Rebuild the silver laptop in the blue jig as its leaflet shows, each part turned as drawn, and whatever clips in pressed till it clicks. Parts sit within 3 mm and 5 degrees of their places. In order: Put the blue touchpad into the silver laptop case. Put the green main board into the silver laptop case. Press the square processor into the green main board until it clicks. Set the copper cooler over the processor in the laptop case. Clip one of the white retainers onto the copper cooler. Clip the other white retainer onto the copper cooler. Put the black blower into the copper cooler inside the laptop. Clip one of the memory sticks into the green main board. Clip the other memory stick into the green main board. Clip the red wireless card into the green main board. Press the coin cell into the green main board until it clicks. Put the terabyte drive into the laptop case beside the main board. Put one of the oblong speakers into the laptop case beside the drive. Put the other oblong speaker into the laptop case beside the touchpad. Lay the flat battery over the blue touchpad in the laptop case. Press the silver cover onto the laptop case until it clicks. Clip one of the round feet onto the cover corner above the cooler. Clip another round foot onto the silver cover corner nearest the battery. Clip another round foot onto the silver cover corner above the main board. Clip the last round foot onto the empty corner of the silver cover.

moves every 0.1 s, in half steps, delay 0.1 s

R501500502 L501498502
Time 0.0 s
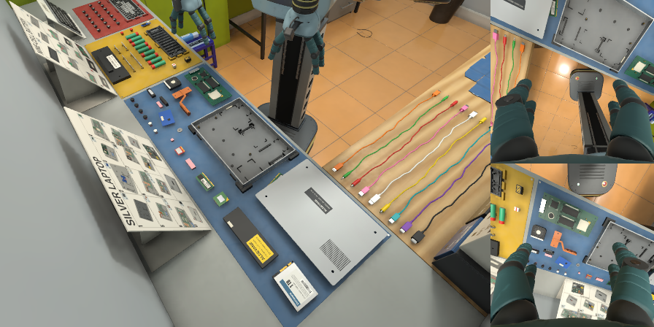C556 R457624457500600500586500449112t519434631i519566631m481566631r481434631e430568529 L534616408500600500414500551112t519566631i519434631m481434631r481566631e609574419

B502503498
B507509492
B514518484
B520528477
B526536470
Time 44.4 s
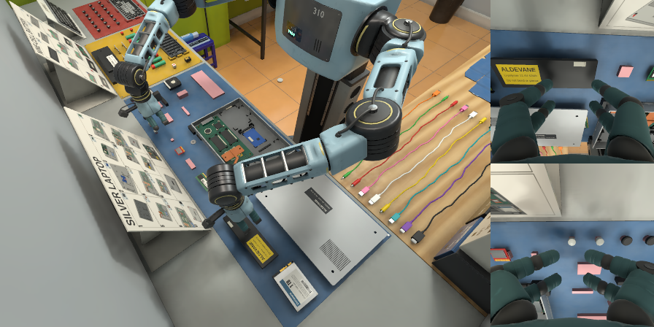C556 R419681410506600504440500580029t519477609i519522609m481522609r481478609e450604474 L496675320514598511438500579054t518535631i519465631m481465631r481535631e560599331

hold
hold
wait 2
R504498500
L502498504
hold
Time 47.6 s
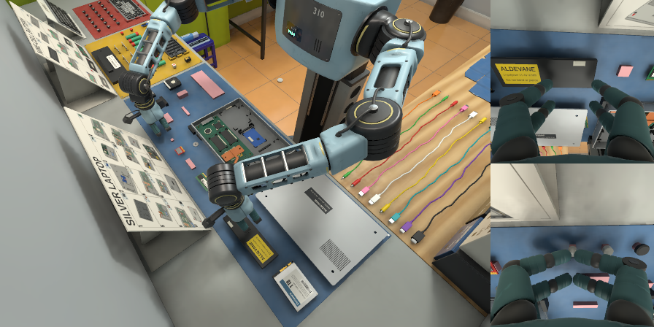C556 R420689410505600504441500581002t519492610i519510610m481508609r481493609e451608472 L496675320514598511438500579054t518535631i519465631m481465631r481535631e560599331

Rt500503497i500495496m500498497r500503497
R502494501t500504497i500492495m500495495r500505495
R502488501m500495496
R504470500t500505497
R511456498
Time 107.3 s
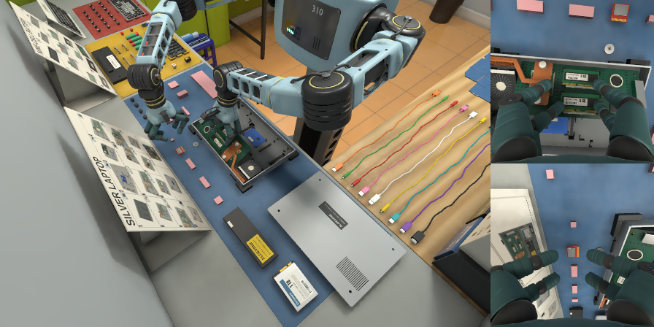C556 R437674390511598486581499558032t519477610i519524610m481525610r481476610e451605470 L482673389486599490433498574057t518536631i519464631m481484626r481538631e542594343

R524500470t500502499r500502499 L565500349510446499500m500480506r500511503
R519502477i500501500m500499500 L561502352508446498500m500477506r500521506
R518506478i500500501 L560502353507444497500m500480504r500521505
R517518480i500499500m500499500 L562500354507446497500
R515530484 L563500353507446497500e590498477
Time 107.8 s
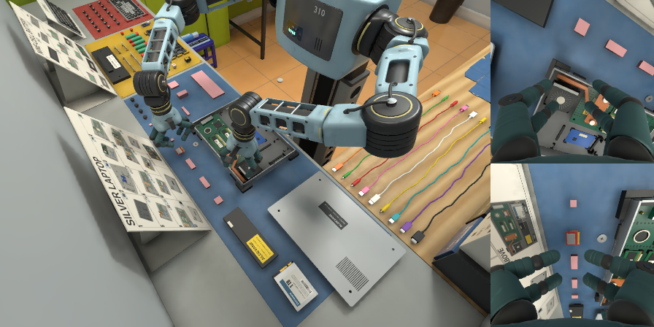C556 R442675383510598486581500558028t519478609i519522609m481522609r481478609e452606464 L495672356490599493409493542057t518536631i519464631m481469630r481530630e567594328

R511532490 L564500351507446497500
R505524496 L562502353507444497500
R503512499 L560500353507444497500
L561500354505446496500
L561500354505446496500
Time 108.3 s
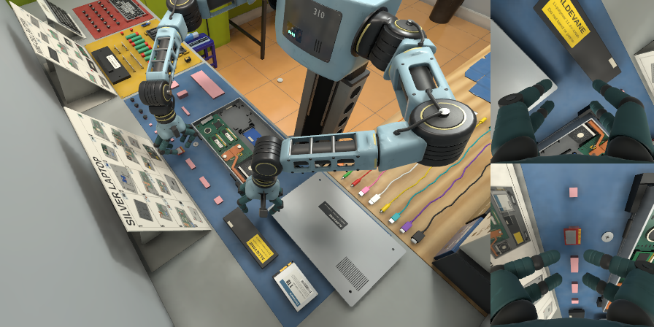C556 R444680380510598486581500558027t519478609i519521609m481521609r481478609e454609461 L509673323494600496400494501057t518536631i519464631m481464631r481536631e586595324

L561500354505446496500e513506499
L560500353503446495500e496504500
L558500359503446495500
L552506377500452496500
L543510399500462496500
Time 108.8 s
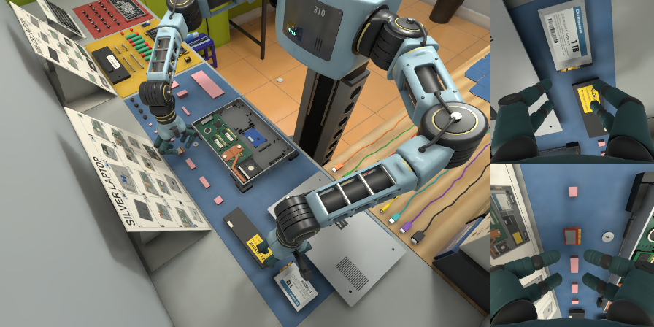C556 R444680380510598486581500558027t519478609i519521609m481521609r481478609e454608461 L522673290498600500408498460057t518536631i519464631m481464631r481536631e589596324

L527512434499476497500
L515512465498486499500
hold
L501502498
hold
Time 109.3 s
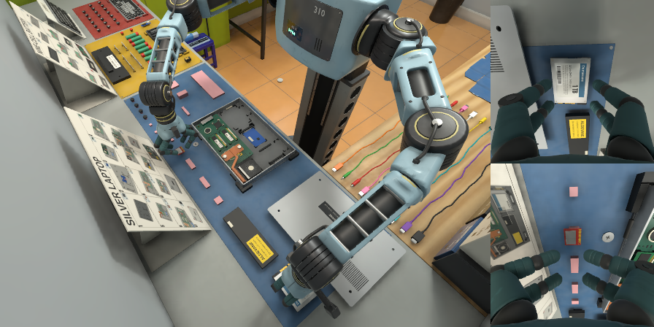C556 R444680380510598486581500558027t519478609i519521609m481521609r481478609e454608461 L528676276499600501418500443057t518536631i519464631m481464631r481536631e585599324

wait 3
L500498504
R498500506 L498496506
L497496508
hold
hold
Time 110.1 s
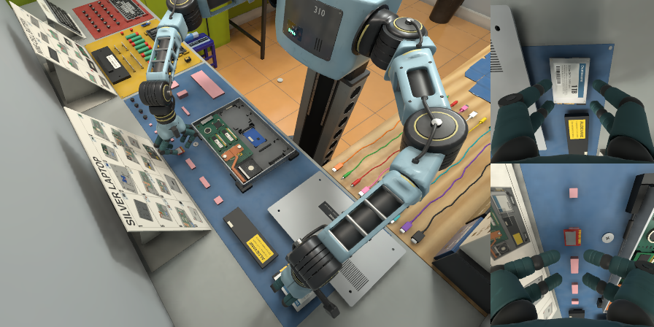C556 R444680380510598486581500558027t519478609i519521609m481521609r481478609e454608462 L528676276499600500418500443057t518536631i519464631m481464631r481536631e584599324

hold
R501506503
R501516506500498500500
R501524506
R501528506
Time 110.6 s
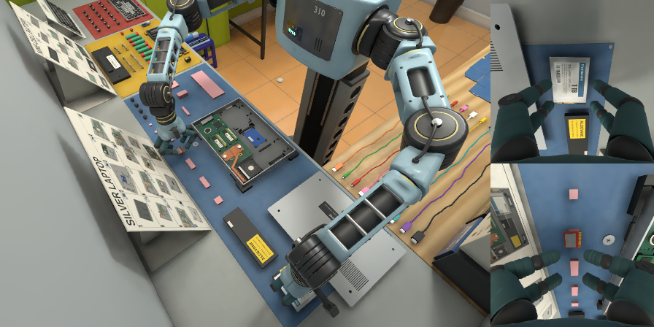C556 R444682381510599486581500559027t519478609i519521609m481521609r481478609e454609461 L528676276499600500418500443057t518536631i519464631m481464631r481536631e584599324

R502532504
R501530503
R501524503
R501516503
R501508503
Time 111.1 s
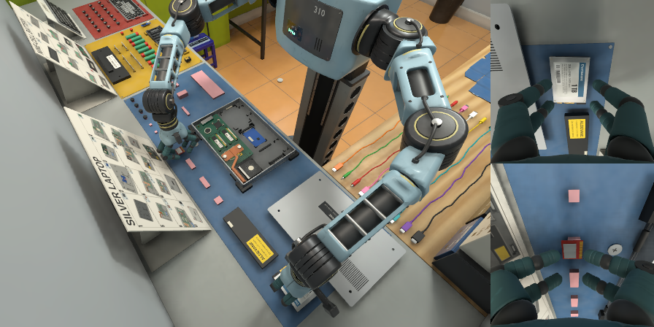C556 R444689381510599486581500559027t519478609i519521609m481521609r481478609e455612460 L528676276499600500418500443057t518536631i519464631m481464631r481536631e584599324

hold
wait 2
R501500503t500505500i500495500m500495500r500505500
R501502503
Rt500505500i500495500m500495500r500505500
Rt500505500i500495500m500495500r500505500
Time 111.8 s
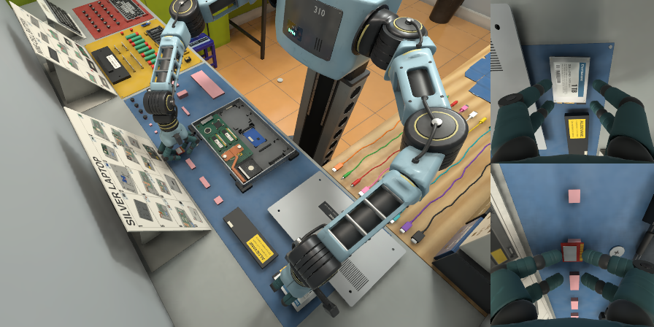C556 R444690381510599486581500559021t519482609i519518609m481518609r481481609e455613460 L528676276499600500418500443057t518536631i519464631m481464631r481536631e584599324

Rt500499500i500500499m500495500r500505500
Rt500499500i500501500m500495500r500505500
Rt500501500i500499500m500499500r500501500
Rt500503499i500496499m500499498r500501498
Rm500499498r500501498
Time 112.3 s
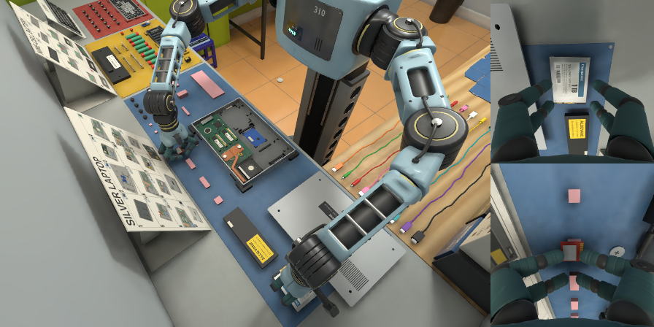C556 R444690381510599486581500559016t519484609i519516609m481512609r481487609e455613460 L528676276499600500418500443057t518536631i519464631m481464631r481536631e584599324

Rt500503499i500496498m500498498r500502498
R501496503i500495498
R502490504
R504474505 L501498503
R509460508t500502499i500497498m500501501r500499501
R525452520
R545454538
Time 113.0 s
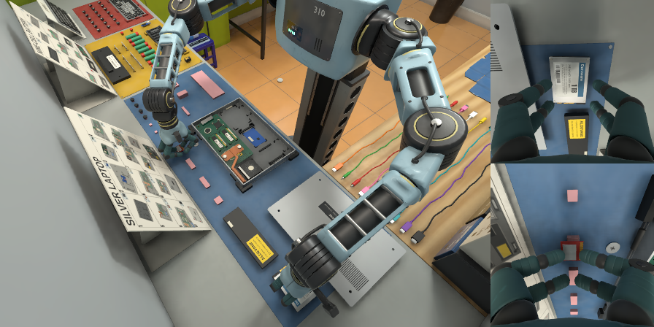C556 R444686381510599486581500559016t519484609i519516609m481511607r481489607e454611461 L528676276499600500418500443057t518536631i519464631m481464631r481536631e584599324

R572466562
R595480582
R610492591i500496498
R614500593t500503498m500499499r500501499
R601512583i500495497r500502499e494498558
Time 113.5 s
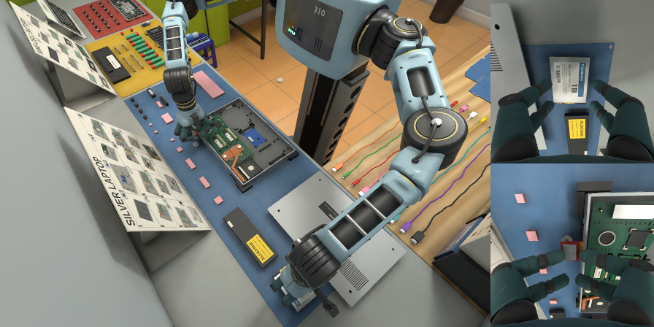C556 R460679394509599485581501559016t519484609i519516609m481512608r481488608e450607476 L528676276499600500418500443057t518536631i519464631m481464631r481536631e584599324

R581520566t500504498m500498499e498502537
R553522543i500494497
R530520524
Rt500503498i500496497m500501500r500499500
Rt500502499i500496498m500501501
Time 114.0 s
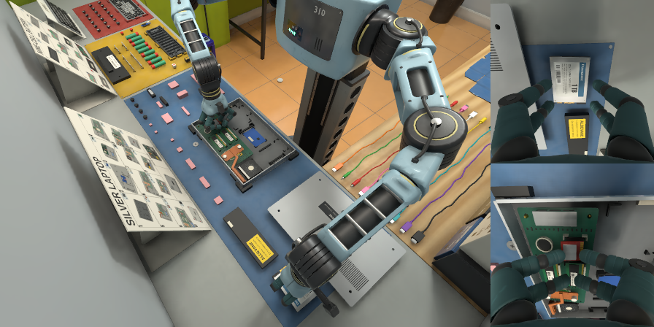C556 R476683406510599486581501559016t519484609i519516610m481510607r481490607e449607485 L528676276499600500418500443057t518536631i519464631m481464631r481536631e584599324

hold
hold
R500502500i500496497
R500506500498498499500
R500508500
R499510502
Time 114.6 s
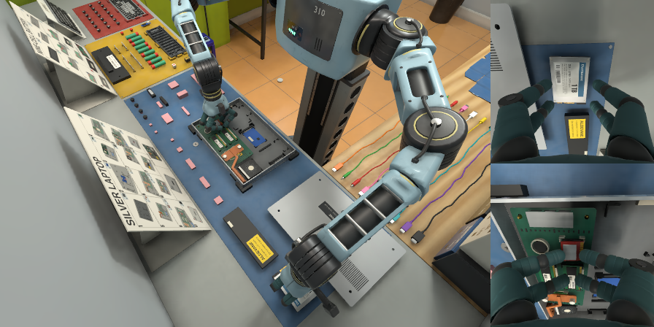C556 R476684406510598486581500559016t519484609i519516609m481511608r481489607e449608485 L528676276499600500418500443057t518536631i519464631m481464631r481536631e584599324

R501510503500500500500
R502510501
R502510501
R499508502
hold
